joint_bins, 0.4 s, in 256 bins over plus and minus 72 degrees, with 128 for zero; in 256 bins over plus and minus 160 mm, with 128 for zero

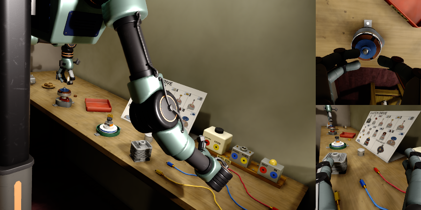R joints -4 32 50 -49 84 135, 406 -321 138, 49 87 -7, 87 -48 14, 126, tips 0 -75 146, 12 74 147, -12 74 147. L joints -4 45 90 44 -84 91, 404 492 126, 2 2 -100, 2 -100 -2, 28, tips 0 24 130, 12 -21 130, -12 -21 131. Torso joints 945. Base. Camera -410 -789 599, 75 57 -33, 65 -75 17

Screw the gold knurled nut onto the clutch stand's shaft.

128 128 128 128 128 128 255 128 128 128 128 128 128 128 128 128 129 107 142 101 126 148 72 128 127 128 128 128 128 128 128 128 128 128 128 128
